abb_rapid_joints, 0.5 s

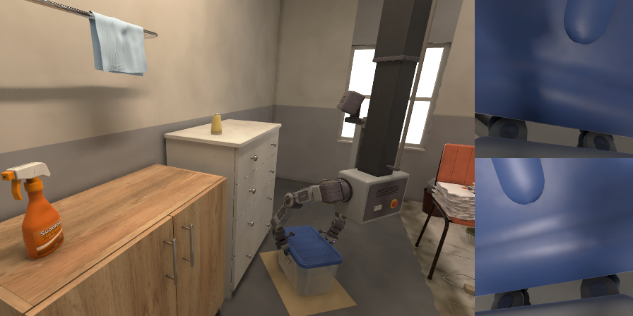R joints 61 15 38 74 7 8 -107, 287 -88 203, 7 35 -93, 98 -20 0, 0. L joints 64 3 -13 48 -35 -16 -89, 343 187 204, -7 -35 -93, -98 20 0, 0. Torso joints 85. Base. Camera -701 1061 1204, 86 -42 -28, -43 -90 3
T_ROB_R: MoveAbsJ [61.1,14.6,38.3,74.0,6.6,8.2,-107.2], vmax, fine, tool0;
T_ROB_R: g_MoveTo 0.0;
T_ROB_L: MoveAbsJ [63.6,2.7,-12.8,47.6,-34.8,-15.7,-89.1], vmax, fine, tool0;
T_ROB_L: g_MoveTo 0.0;
Set_torso [85.4];
Set_base [0.0,0.0,0.0];

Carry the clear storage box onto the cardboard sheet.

T_ROB_R: MoveAbsJ [57.6,12.1,38.4,67.4,4.8,5.7,-107.8], vmax, fine, tool0;
T_ROB_L: MoveAbsJ [56.8,4.1,-9.7,36.5,-34.2,-20.0,-88.3], vmax, fine, tool0;
Set_base [0.2,0.0,0.0];
